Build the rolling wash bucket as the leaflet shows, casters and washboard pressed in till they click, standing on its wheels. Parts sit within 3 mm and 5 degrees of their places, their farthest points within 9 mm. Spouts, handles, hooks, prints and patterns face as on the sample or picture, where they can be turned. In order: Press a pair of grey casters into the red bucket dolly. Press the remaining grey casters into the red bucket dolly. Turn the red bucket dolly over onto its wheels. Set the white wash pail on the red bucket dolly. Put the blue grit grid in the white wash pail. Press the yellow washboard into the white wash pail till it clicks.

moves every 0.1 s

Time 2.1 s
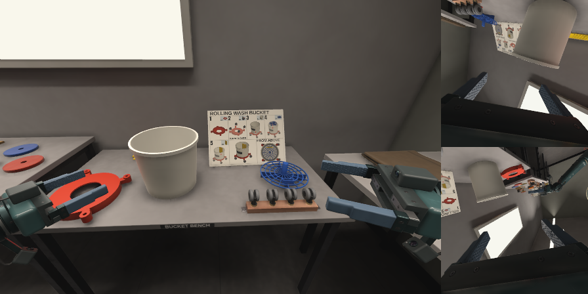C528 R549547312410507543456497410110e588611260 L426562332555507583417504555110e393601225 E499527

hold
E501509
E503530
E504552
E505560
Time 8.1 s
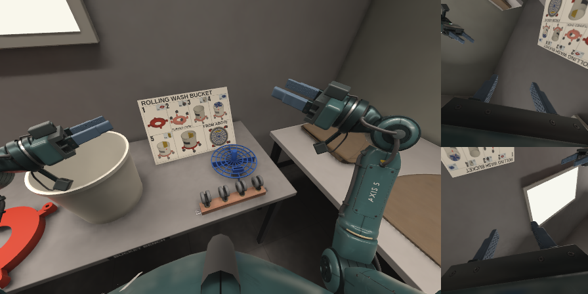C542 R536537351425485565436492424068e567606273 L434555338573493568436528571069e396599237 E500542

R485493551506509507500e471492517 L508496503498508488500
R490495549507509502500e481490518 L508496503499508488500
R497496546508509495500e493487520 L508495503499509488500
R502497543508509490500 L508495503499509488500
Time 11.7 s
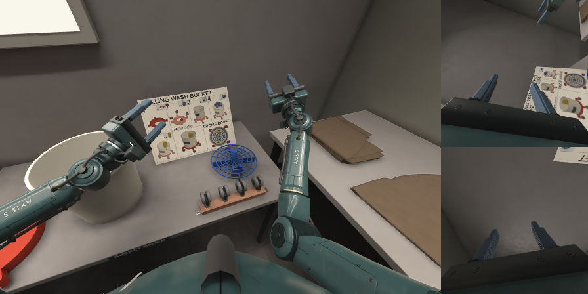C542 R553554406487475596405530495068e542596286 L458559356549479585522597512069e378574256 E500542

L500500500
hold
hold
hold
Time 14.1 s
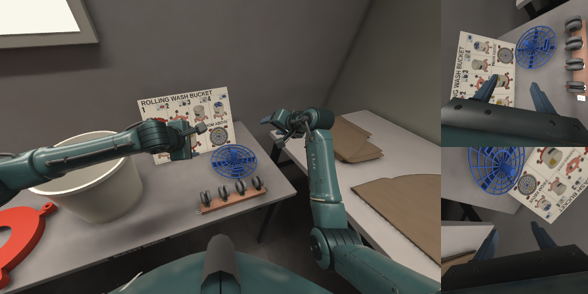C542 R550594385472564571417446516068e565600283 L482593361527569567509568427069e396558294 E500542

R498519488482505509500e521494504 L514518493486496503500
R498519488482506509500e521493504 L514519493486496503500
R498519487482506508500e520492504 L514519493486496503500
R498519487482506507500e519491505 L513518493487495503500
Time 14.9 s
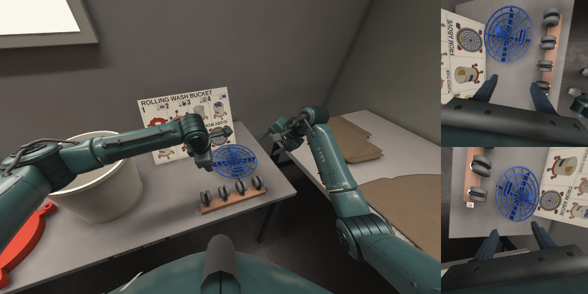C542 R548609374467587538437450559068e579594287 L493608355511592538514536408069e415561305 E500542

R497518487482508505500e504493506 L513517492488495504500
R499518487482508505500e502494506 L513518492487494505500
R499517487481508504500e503493507 L513518492487494505500
R499517487481508504500e502493507 L513517492487495505500
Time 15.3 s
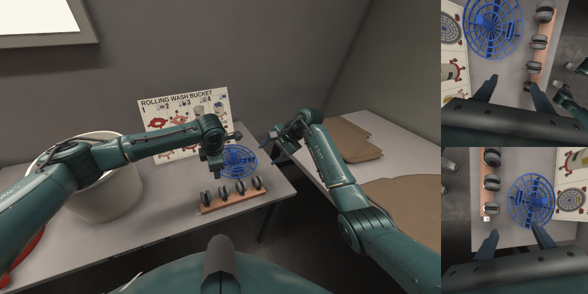C542 R548616369464592518448465578068e581591289 L498615352502598521520520404069e427562309 E500542

R499516487481509502500 L513517492488495506500
R498516487481509502500e498493507 L513516492488495506500
R498517487482508502500e500492507 L513516492488494506500
R500516487482508501500 L513516492488494506500
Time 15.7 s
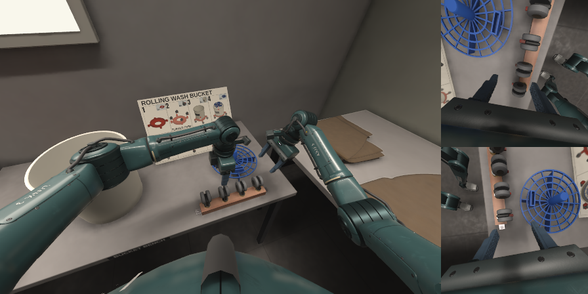C542 R547623363463593497459486590068e581589292 L504622348492600503527505404069e440564310 E500542

R499514488483508500500 L512514492489495506500
R499512490486507500500 L510512493491496505500
R499509493490505500500 L507508496494497503500
R499505496493503500500 L505505497496498502500
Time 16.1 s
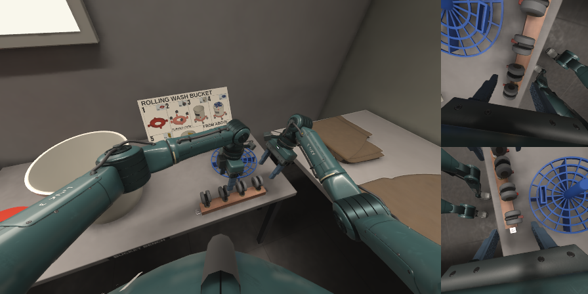C542 R547628359462591484467503594068e578587294 L507627346486599491532496405069e452565309 E500542

R500502498 L502502499
hold
hold
R500500500 L500500500
R499501500 L500501500
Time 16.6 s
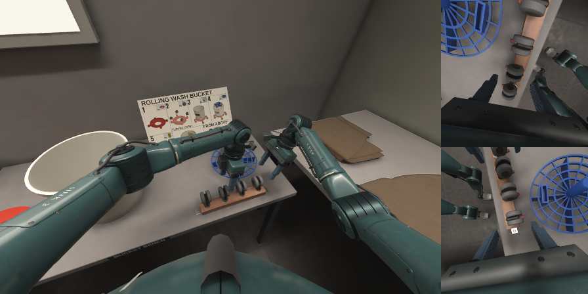C542 R547628359462591482468505595068e578587295 L508627346486598490532495405069e454565309 E500542

R497505500 L499506499
R494510499 L498511499499500500500
R491517497499500500500 L497518498
R489521496 L497523498499501501500
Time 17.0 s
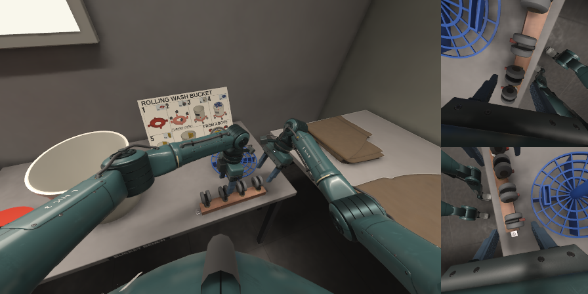C542 R544633358462591482468506595068e576588294 L507633345486598489532494405069e454567308 E500542

R488523496 L497525497
R490523495 L497524497
R491522495 L497522498
R492519496 L497520498
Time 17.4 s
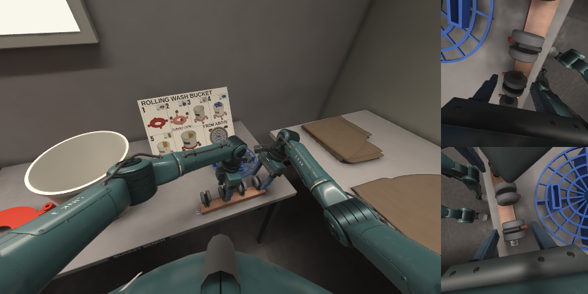C542 R540642356462591481468506594068e574590292 L506642344485598489531494405069e455571306 E500542

R494514497 L498515498
R496510498 L498510499
L499505500
hold
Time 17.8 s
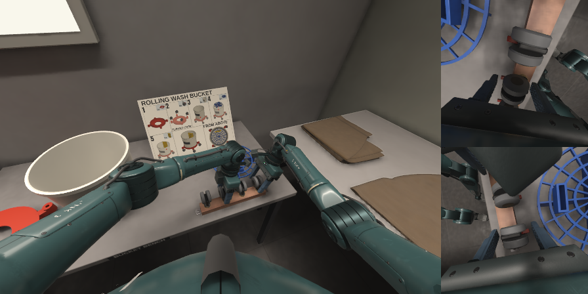C542 R538646356462591481468506594068e572591292 L505646344485598489531494405069e456573305 E500542

hold
R500500500500500500460 L500499500500500500460
R500500500499500500460 L500499500500500500460
R500500500499500500460 L500500500500500500460
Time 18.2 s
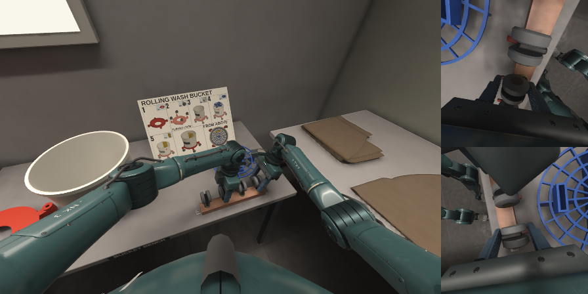C542 R538646356462590481468506594051e572591292 L505646344485598489531494405051e456573305 E500542

R500500500500500500460 L500500500500500500460
R500500500500500500490 L500501500500500500490
R500500500500500500490 L500501500500500500490
R500500500500500500490 L500501500500500500490
R500500500500500500490
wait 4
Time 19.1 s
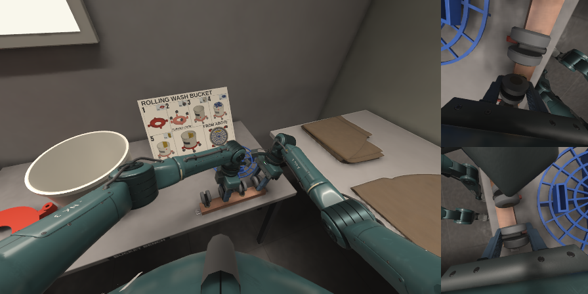C542 R538646356462591481468506594047e572591292 L505646344485598489531494405047e456573305 E500542

R500497500 L500499500
R500493500 L500496500
R501487500 L500490500
R501481501501500500500 L500486500e494492505
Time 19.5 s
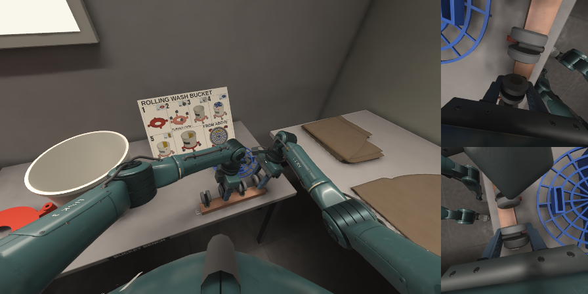C542 R538642356462591481468506594047e573591292 L505643344485598489531494405047e455573306 E500542

R501476503503501500500 L500482500
R502473506505503500500 L500480501500501500500
R503472511508505500500e505502496 L499478501500504499500
R505472515512507500500e505503494 L497478502500507500500
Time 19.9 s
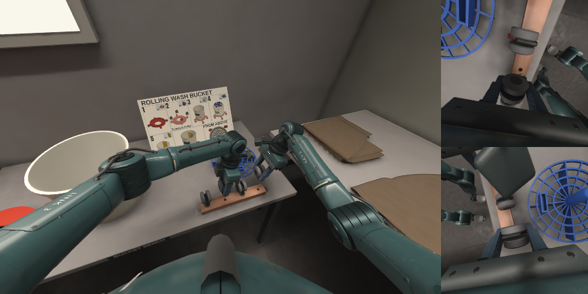C542 R539631359462592492473497596047e576591291 L505635344485598490528494404047e452569308 E500542

R506473519515508501500e508505492 L494478504500510500500
R507473521517509502500 L491479505500513500500
R507473521517510502500 L486481507500514499500
R507471521517511503500 L483482508500514499500
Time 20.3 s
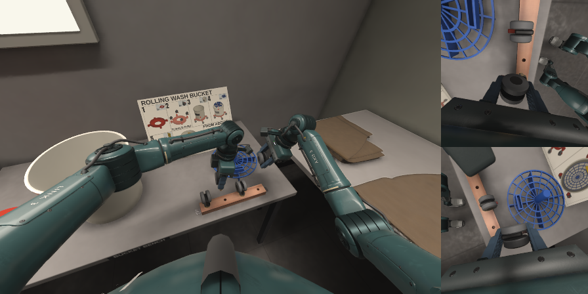C542 R542619368460590519486474596047e579593288 L500626346484598493510494401047e447565310 E500542

R507472521517510503500 L481483509501514500500
R508472522518510504500 L481484509501514500500
R508473521518509504500 L481484509500515500500
R507472520518509505500 L481484509500515500500
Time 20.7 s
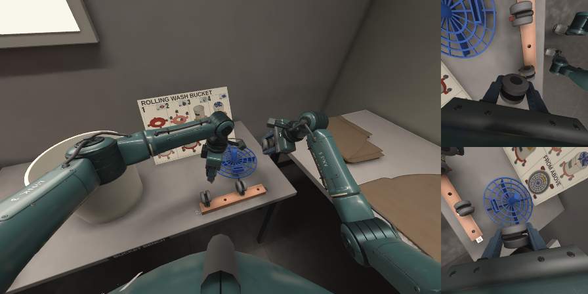C542 R546608377460579546501450587047e582595284 L493620350483599497489495401047e439561311 E500542

R507471520517509505500 L481484509500514500500
R507472520517509506500 L481484509500514500500
R507471520518509507500 L481484509500514499500
R507472519518508507500 L481483509501514499500
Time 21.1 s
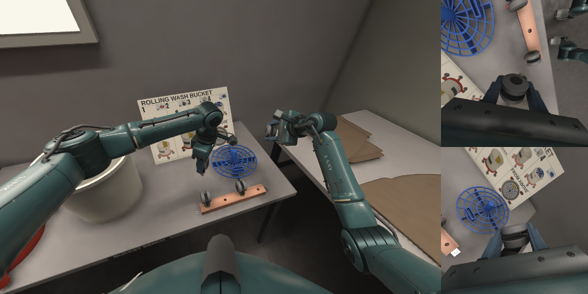C542 R549596385461561569517431571047e581597282 L485613354484599501469496405047e432557311 E500542

R508471519518508507500 L481483508501514499500
R508471519518507507500 L481484508500514500500
R508472518518507508500 L481484509500514500500e485486499
R508472518518506508500 L481484508501515500500
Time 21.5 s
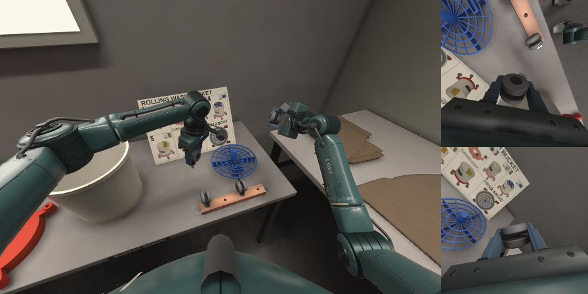C542 R552585393464537585531418549047e579600280 L477607357485599505450496413047e425552311 E500542

R509472518517506509500 L481483508501515500500
R508472518517506509500 L480484508500514500500
R508472518518505509500 L481483508500514500500
R508472517519505509500 L481484508500514500500
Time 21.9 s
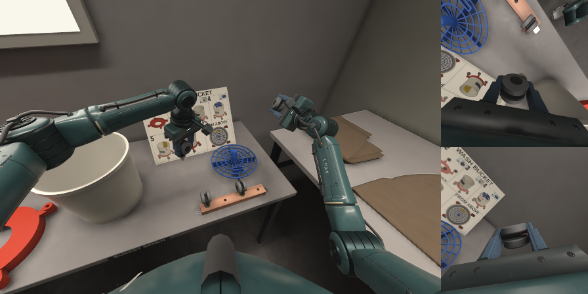C542 R555573400467510594544414525047e575600281 L469600361486599508433497426047e418548309 E500542

R508472517519504509500 L481484508501514500500
R507473517518503509500 L480484508501514499500
R507475515516502509500 L481484507500515499500
R507479512514502508500 L481483507500514500500
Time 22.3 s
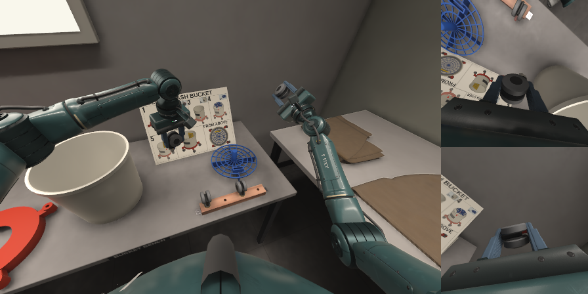C542 R558562407472483594556417502047e576597284 L461593364489599511419498441047e412545307 E500542

R505486508510501505500e516490507 L480483507501514500500
R505491506505501505500e508493505 L480484507501514500500
R502495503499497515500e496499503 L480484507500515500500
R501498501494493526500e489503501 L480483508500514500500
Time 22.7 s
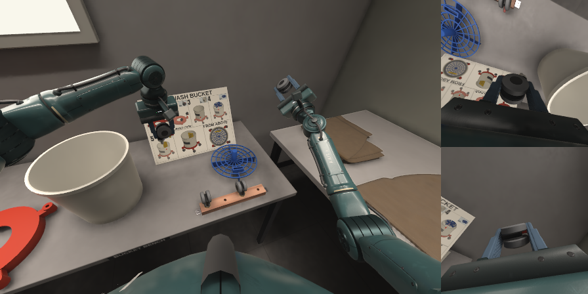C542 R559559409474474593564424497047e580594286 L454587367492599514410499457047e406541305 E500542

R500501500489489539500 L480484507500514500500
R500500500487486548500 L480484507501514500500
R499499499486485552500 L480483507501515499500
R500500499485485553500 L480484507500515499500
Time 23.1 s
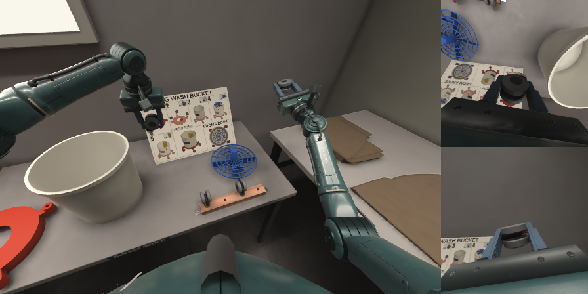C542 R559559409474474593595478521047e573596286 L445580370496599516403499476047e402538302 E500542

R500500500485485553500 L480484506500514500500
R500500500485485553500 L480484506501514500500
R500499500485485553500 L482485506501513500500
R501499500486485552500 L485488505501511500500
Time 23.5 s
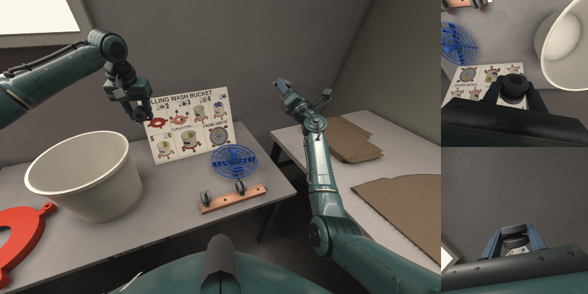C542 R559559409474474593570561537047e565597287 L437573373500599517400500498047e399536300 E500542

R500499500488487545500 L489491504500508500500
R500500500491490535500e480497503 L493494503500505500500
R500499500495494520500
L499499500
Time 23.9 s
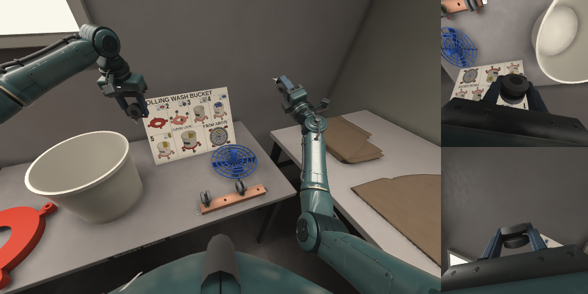C542 R559559409474473593533588535047e558596288 L434571374501598517400500505047e399535300 E500542

R501500500499500501500 L500500500
hold
R500500500
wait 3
L500500499
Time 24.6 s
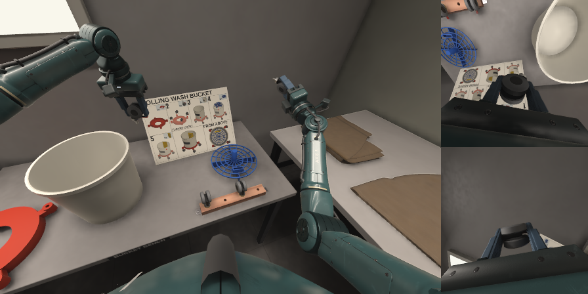C542 R559559409474474593533588534047e558596288 L434571374501598517400500504047e399535300 E500542

hold
hold
hold
B499501500
B499502501
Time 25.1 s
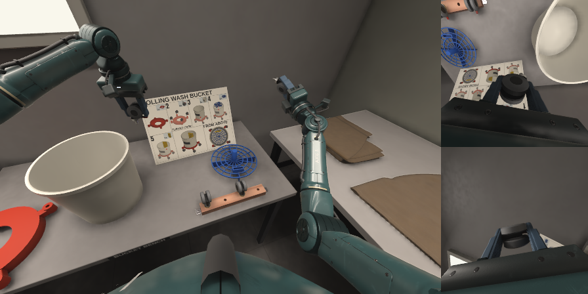C542 R559559409474474593533588534047e558596288 L434571373501598517400500504047e399535299 E500542

B499505501
B499508502
B498511502
B497514502
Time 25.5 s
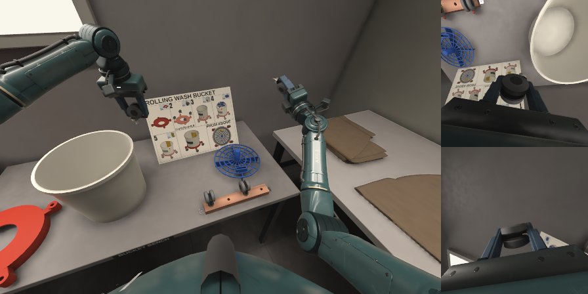C542 R559559409474474593533588534047e559596288 L434571373501598517400500504047e399535300 E500542

B497517503
B496519503
B496521504
B495524504
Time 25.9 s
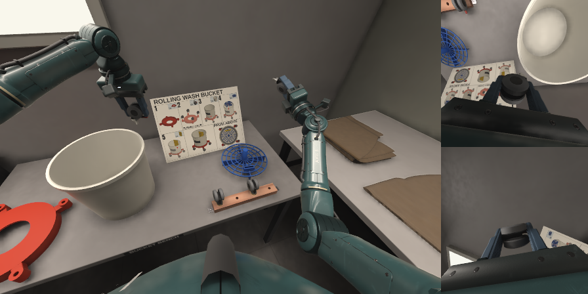C542 R559559409474474593533588534047e559596288 L434571373501598517400500504047e400535300 E500542

B495526505
R499500500 B494528505
B494530506
B494533506
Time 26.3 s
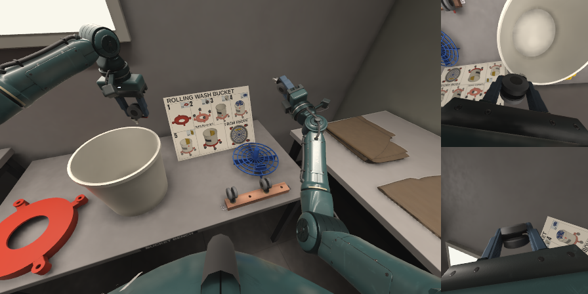C542 R559559409474474593533588534047e558596288 L434571373501598517400500504047e398535299 E500542

B494534506
B493536506
B493537507
B492538507
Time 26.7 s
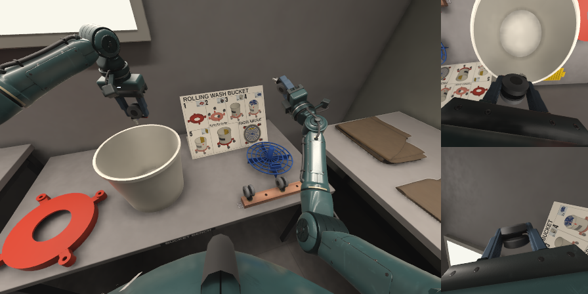C542 R559559409474474593533588534047e560596288 L434571373501598517400500504047e401535300 E500542

B492539507
B492540507
B492541507
B492542508
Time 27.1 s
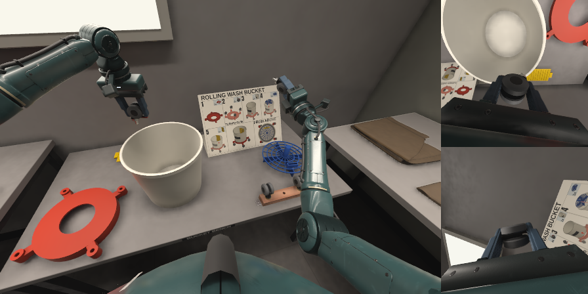C542 R559559409474474593533588534047e560596288 L434571373501598517400500504047e401535300 E500542

B492542508
B492542508
B492542507
B492542507
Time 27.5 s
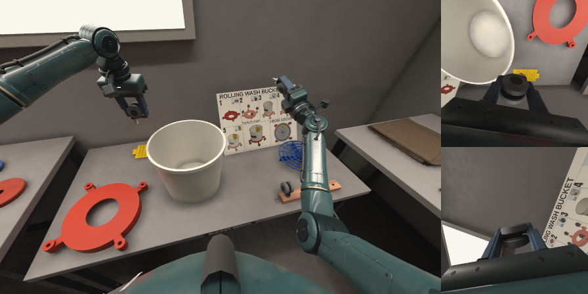C542 R559559409474474593533588534047e560596288 L434571373501598517400500504047e401535300 E500542

B492541507
B492540507
B492539507
B492539507
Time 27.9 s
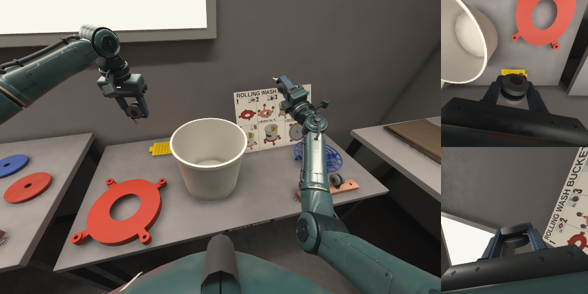C542 R559559409474474593533588534047e560596288 L434571373501598517400500504047e401535300 E500542

B493538507
B493536507
B493534506
B494532506
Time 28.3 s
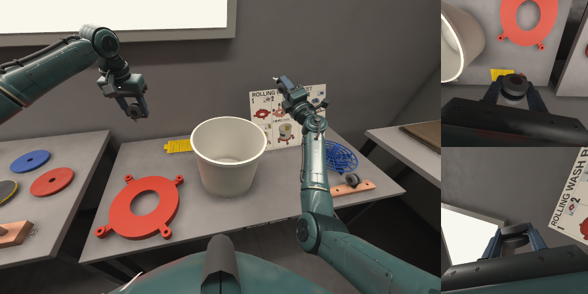C542 R559559409474474593534588534047e560596288 L434571373501598517400500505047e400535300 E500542

B494531506
B494529506
B495527505
B496525504
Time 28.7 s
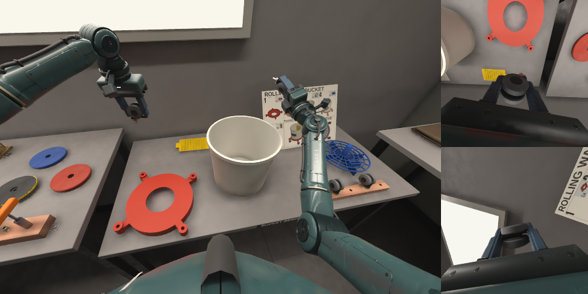C542 R559559409474474593534588534047e558596288 L434571373501598517400500504047e399535300 E500542

B496522503
B496520503
B496517503
B497514503
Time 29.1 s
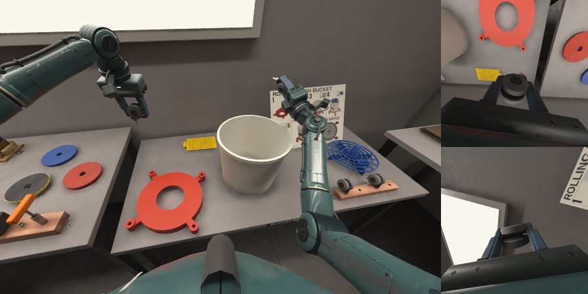C542 R559559409474474593534588534047e559596288 L434571373501598517400500504047e399535300 E500542

B498511502
B499509502
B499507501
hold
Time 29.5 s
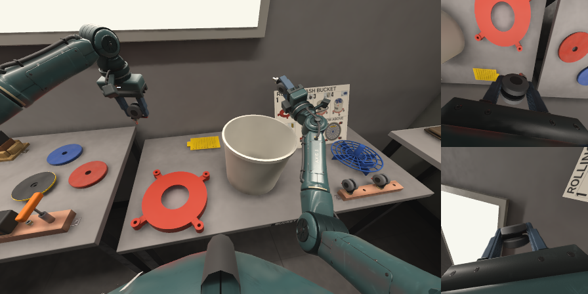C542 R559559409474474593534588534047e558596288 L434571373501598517400500504047e399535299 E500542

hold
hold
hold
hold
